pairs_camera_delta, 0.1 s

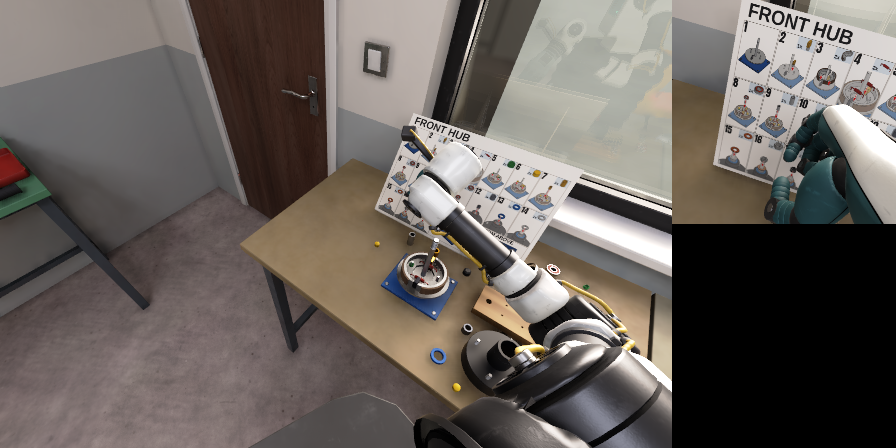R 193 -83 724, -34 41 85, 66 -55 52, 8, tips 17 30 106, 18 62 107, 7 43 74, -9 40 66, -21 39 59. Base. Head -27 46. Camera 653, 0 -68 -73

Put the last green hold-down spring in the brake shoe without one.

position x=+0 y=+0 z=+0 grip=+1 thumb thumb_x=+0 thumb_y=-1 thumb_z=+1 index index_x=+0 index_y=+2 index_z=+1 middle middle_x=+0 middle_y=+0 middle_z=+0 ring ring_x=+0 ring_y=+0 ring_z=+0 little little_x=+0 little_y=+0 little_z=+1 | base forward=+5 left=+4 turn_left=-5.1
